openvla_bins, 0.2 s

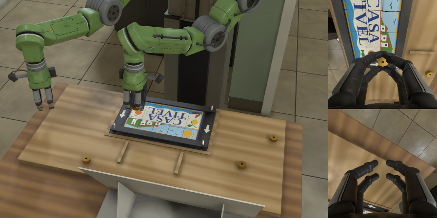R -395 -20 1412, -1 75 66, -27 -64 72, 17, tips 19 -17 147, 18 16 147, -18 16 146, -18 -16 147. L -90 -12 1379, -1 76 65, -25 63 -73, 0, tips 19 4 146, 18 -3 146, -18 -2 146, -18 5 146. Base. Camera 1004, 1 -75 -66

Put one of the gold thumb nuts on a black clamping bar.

128 128 128 128 128 128 34 128 128 128 128 128 128 128 128 128 128 128 128 119 104 162 128 128 128 0 128 128 128 128 128 128 128 128 128 128 128 128 128 128 128
